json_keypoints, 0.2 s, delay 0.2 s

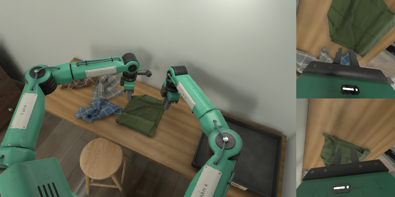R 701 -10 81, -17 12 -98, -76 -64 5, 28. L 668 181 83, -16 1 -99, -89 -43 14, 24. Base. Camera 133 -191 927, 53 26 -80, 44 -90 0
{"right": {"points": [721.2, -25.0, 198.4, 719.8, 5.2, 79.8, 683.0, -25.7, 82.1]}, "left": {"points": [687.1, 180.1, 201.2, 648.2, 171.6, 85.8, 687.4, 190.3, 79.6]}, "base": [0.0, 0.0, 0.000]}

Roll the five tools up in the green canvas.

{"right": {"points": [731.7, -29.0, 198.6, 740.4, 2.4, 80.3, 696.1, -23.0, 81.4]}, "left": {"points": [693.6, 179.9, 201.3, 659.0, 176.8, 84.4, 702.0, 184.3, 79.7]}}
